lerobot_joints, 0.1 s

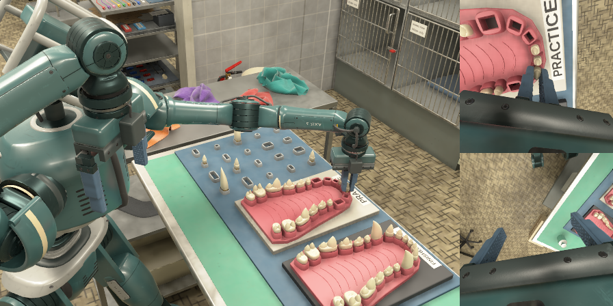R joints 164 38 -116 96 -33 109 -125, 299 -186 477, 0 0 -100, 0 100 0, 110. L joints 71 39 -53 44 -118 95 110, 589 442 71, 0 0 -100, 93 37 0, 11. Torso joints 394. Base. Camera 654 -656 910, -29 77 -57, 94 35 -1
{"right_j1.pos": 163.5, "right_j2.pos": 38.3, "right_j3.pos": -115.6, "right_j4.pos": 96.4, "right_j5.pos": -32.8, "right_j6.pos": 109.1, "right_j7.pos": -125.1, "right_grip.pos": 100, "left_j1.pos": 71.0, "left_j2.pos": 39.5, "left_j3.pos": -53.1, "left_j4.pos": 43.6, "left_j5.pos": -117.8, "left_j6.pos": 95.5, "left_j7.pos": 109.6, "left_grip.pos": 10, "t1.pos": 393.9, "forward.pos": 0.0, "left.pos": 0.0, "turn_left.pos": 0.0}

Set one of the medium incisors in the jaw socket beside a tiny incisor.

{"right_j1.pos": 163.5, "right_j2.pos": 38.2, "right_j3.pos": -115.6, "right_j4.pos": 96.4, "right_j5.pos": -32.8, "right_j6.pos": 109.1, "right_j7.pos": -125.1, "right_grip.pos": 100, "left_j1.pos": 70.6, "left_j2.pos": 39.3, "left_j3.pos": -53.2, "left_j4.pos": 43.3, "left_j5.pos": -117.8, "left_j6.pos": 95.0, "left_j7.pos": 109.5, "left_grip.pos": 0, "t1.pos": 393.9, "forward.pos": -0.1, "left.pos": -0.1, "turn_left.pos": 0.0}
